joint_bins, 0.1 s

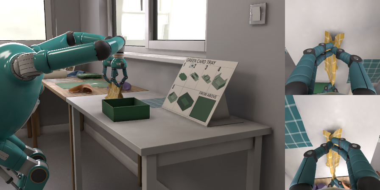R joints 130 49 -76 81 100 -96 -118, 578 -72 111, -1 -1 -100, -100 0 1, 0, tips 0 -7 146, 12 5 147, -12 4 147. L joints 142 57 -98 86 -68 84 53, 580 118 111, 0 0 -100, 100 -3 0, 0, tips 0 5 144, 12 -6 145, -12 -6 145. Torso joints 273. Base. Camera 26 -1835 365, 36 92 -17, 93 -37 -1

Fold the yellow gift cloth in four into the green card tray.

129 127 129 124 128 126 126 1 128 128 128 128 128 128 128 128 128 129 127 129 125 129 130 126 0 128 128 128 128 128 128 128 128 128 128 128 128 128
